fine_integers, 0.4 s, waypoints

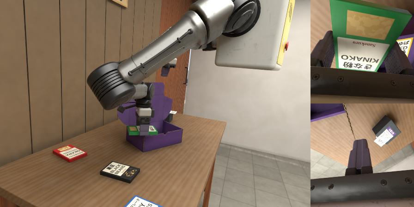R 472 -166 358, 20 -7 -98, 93 -30 21, 0. L 374 139 126, -1 0 -100, 75 -66 0, 84. Base. Camera -136 803 424, 55 -81 -21, -82 -57 8
47248,-16596,35754,23939,17430,1875,0,37422,13901,12635,-28604,-12942,83,8401,0,0,0

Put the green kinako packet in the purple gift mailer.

47248,-16580,35727,23945,17435,1884,0,41955,-2029,11600,-25442,-18423,-44,8189,6,-1,0
